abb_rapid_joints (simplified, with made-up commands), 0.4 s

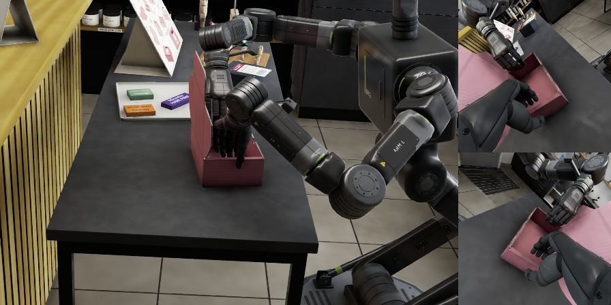R joints 98 34 -83 93 109 -66 -36, 495 -39 880, 0 0 -100, -3 100 0, 34, tips 15 22 124, 21 71 125, 4 72 125, -12 72 121, -27 74 109. L joints 67 39 -36 96 92 -96 -42, 495 170 876, -1 0 -100, -3 100 0, 33, tips 15 -23 125, 21 -72 125, 4 -71 125, -12 -72 122, -28 -73 110. Torso joints 180. Base. Camera 817 1648 1614, -18 -88 -43, -98 16 7
T_ROB_R: MoveAbsJ [97.6,34.1,-82.7,93.5,109.4,-65.6,-35.8], v10, fine, tool0;
T_ROB_R: g_MoveTo 34.2;
T_ROB_R: Set_thumb [15.1,22.4,124.3];
T_ROB_R: Set_index [21.2,71.4,125.3];
T_ROB_R: Set_middle [4.5,71.9,125.2];
T_ROB_R: Set_ring [-12.3,71.8,121.4];
T_ROB_R: Set_little [-27.4,73.7,109.1];
T_ROB_L: MoveAbsJ [66.7,38.8,-35.8,96.0,92.3,-95.6,-41.6], v10, fine, tool0;
T_ROB_L: g_MoveTo 33.1;
T_ROB_L: Set_thumb [15.5,-23.1,124.6];
T_ROB_L: Set_index [20.9,-71.5,125.1];
T_ROB_L: Set_middle [3.6,-70.9,125.3];
T_ROB_L: Set_ring [-12.4,-71.9,121.7];
T_ROB_L: Set_little [-27.6,-73.4,109.6];
Set_torso [180.1];
Set_base [0.0,0.0,0.0];

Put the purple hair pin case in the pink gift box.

T_ROB_R: MoveAbsJ [100.1,33.7,-81.7,92.7,111.3,-67.8,-35.0], v80, fine, tool0;
T_ROB_R: g_MoveTo 34.6;
T_ROB_R: Set_thumb [15.0,22.3,124.3];
T_ROB_R: Set_index [21.1,71.2,125.3];
T_ROB_R: Set_middle [4.4,71.8,125.2];
T_ROB_R: Set_ring [-12.3,71.9,121.3];
T_ROB_R: Set_little [-27.5,73.8,109.1];
T_ROB_L: MoveAbsJ [70.0,38.2,-35.3,95.5,93.9,-98.0,-39.4], v80, fine, tool0;
T_ROB_L: g_MoveTo 33.6;
T_ROB_L: Set_thumb [15.6,-23.5,124.6];
T_ROB_L: Set_index [20.8,-72.2,125.1];
T_ROB_L: Set_middle [3.6,-71.1,125.3];
T_ROB_L: Set_ring [-12.3,-71.1,121.6];
T_ROB_L: Set_little [-26.9,-72.9,109.5];
Set_base [-0.1,0.0,0.0];
